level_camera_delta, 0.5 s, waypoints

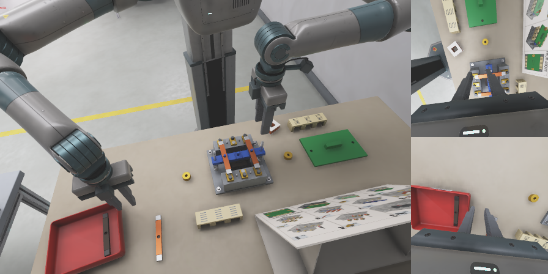R -290 602 258, 0 100 0, 95 0 32, 29. L 125 518 458, 1 100 1, 17 1 -98, 42. Base. Camera 676, -7 78 63, 100 9 0

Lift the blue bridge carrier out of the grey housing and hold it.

R519522510500500500500 L425522449499500500500 B500500500
